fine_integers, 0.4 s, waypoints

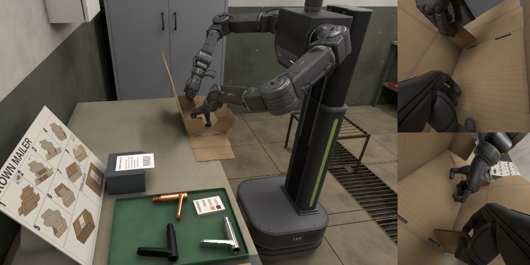R 514 -116 862, 41 -10 -91, 22 97 -1, 0, tips 13 31 90, 16 42 92, 6 38 53, -8 35 47, -18 35 43. L 484 23 801, 0 0 -100, -71 71 0, 29, tips 13 -11 91, 13 -68 91, 5 -37 62, -8 -34 56, -17 -33 50. Base. Camera 704 1085 1398, -17 -85 -51, -98 18 2
51408,-11574,86224,3039,26945,-783,0,1347,3115,9022,1624,4239,9180,560,3777,5295,-823,3527,4738,-1837,3492,4266,48360,2274,80071,11980,-29012,-57,2860,1276,-1117,9069,1294,-6801,9099,506,-3673,6230,-823,-3385,5555,-1745,-3278,4976,0,0,0

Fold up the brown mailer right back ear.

50693,-10775,84046,5723,26543,-1364,0,1699,4811,7895,1947,2676,7900,555,3776,5329,-832,3496,4769,-1810,3496,4259,48364,2407,78771,11983,-28924,-327,3496,1301,-1075,9144,1093,-7908,9500,512,-3677,6224,-827,-3390,5570,-1770,-3359,4916,-6,3,3
